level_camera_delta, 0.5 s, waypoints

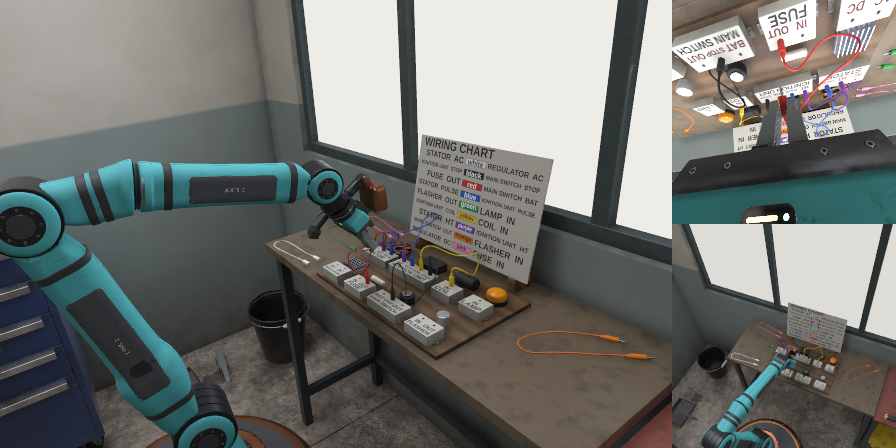R 35 507 1056, 45 84 28, -52 -1 85, 9. Base. Camera 658, -4 39 92, 100 10 0

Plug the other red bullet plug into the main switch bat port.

R516516449524497460491
